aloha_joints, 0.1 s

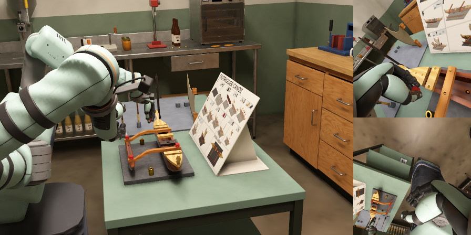R joints 99 130 -57 96 -67 132 -93, 340 -385 382, 34 93 -15, -28 -5 -96, 20, tips 13 23 105, 20 56 106, 5 56 105. L joints 103 94 -80 131 112 -122 162, 477 347 120, 3 -1 -100, -50 -87 -1, 7, tips 13 -29 104, 20 -48 105, 5 -50 105. Torso joints 133. Base. Camera 318 -1127 626, 17 93 -32, 98 -19 -5
[1.802, 1.642, -1.402, 2.280, 1.953, -2.138, 2.820, 0.09, 0.013, -0.029, 0.104, 0.020, -0.048, 0.105, 0.005, -0.050, 0.105, 1.734, 2.269, -0.986, 1.679, -1.164, 2.310, -1.617, 0.25, 0.013, 0.023, 0.105, 0.020, 0.056, 0.106, 0.005, 0.056, 0.105, 0.133, 0.000, 0.000, 0.000]

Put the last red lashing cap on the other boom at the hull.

[1.846, 1.486, -1.409, 2.147, 1.995, -2.189, 2.866, 0.00, 0.013, -0.037, 0.102, 0.020, -0.045, 0.105, 0.005, -0.046, 0.104, 1.734, 2.270, -0.987, 1.680, -1.162, 2.310, -1.618, 0.25, 0.012, 0.024, 0.104, 0.020, 0.056, 0.105, 0.006, 0.056, 0.106, 0.134, 0.000, 0.000, 0.000]
